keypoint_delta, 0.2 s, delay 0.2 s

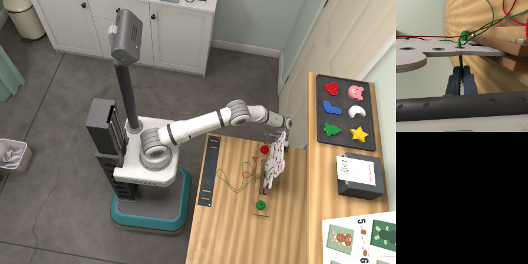R 498 1516 616, -23 26 -94, -11 95 29, 5. Base. Camera 1615, 6 89 46, 100 -7 0

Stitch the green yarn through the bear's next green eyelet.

R510495492522495494530504494 B500500500
